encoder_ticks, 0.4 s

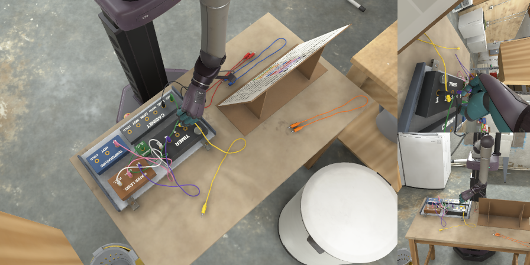R joints -13 64 -2 117 83 -50 -49, 399 -105 98, -33 -52 -79, 82 -57 3, 11, tips 14 29 124, 15 65 126, 7 44 74, -10 40 66, -21 39 59. Torso joints 862. Base. Camera 845 -332 1149, -33 21 -92, 63 77 -5
1904,2778,2022,3376,2996,1478,1490,11,14,29,124,15,65,126,7,44,74,-10,40,66,-21,39,59,862,0,0,2048

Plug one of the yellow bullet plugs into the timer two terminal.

1896,2852,2017,3343,2953,1470,1559,11,14,29,124,16,65,126,7,44,74,-10,40,65,-21,39,59,862,0,0,2048
